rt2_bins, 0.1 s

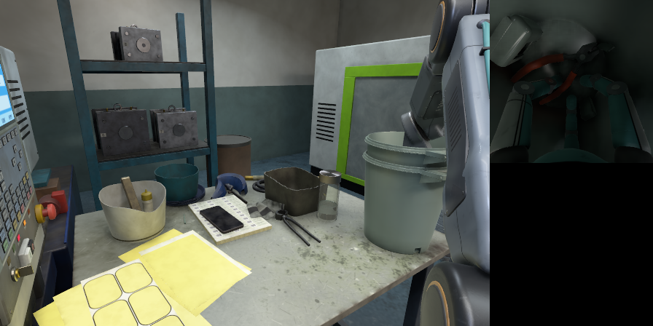R 382 -437 71, -1 -2 -100, -100 0 1, 33, tips 0 -25 147, 21 12 147, -21 12 146. Camera 29 264 431, 83 -48 -29, -50 -87 -1

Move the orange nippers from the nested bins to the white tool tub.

0 128 128 128 128 128 128 178 128 121 124 134 131 117 122 131 117
